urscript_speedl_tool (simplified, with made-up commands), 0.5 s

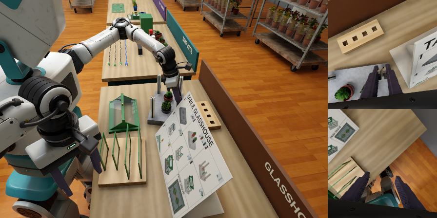R -189 466 260, 0 100 0, -67 0 -74, 72. L 100 615 756, 30 95 -4, -14 0 -99, 19. Base. Camera 768, 2 66 75, 100 -3 0

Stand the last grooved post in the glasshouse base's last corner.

right: speedl(in_tool([0.000, 0.000, 0.000, 0.00, 0.00, 0.00]), a=5)
right: rq_move(111)
left: speedl(in_tool([-0.006, 0.001, 0.023, 0.00, 0.00, 0.00]), a=5)
left: rq_move(252)
set_base([0.000, 0.000, 0.000])
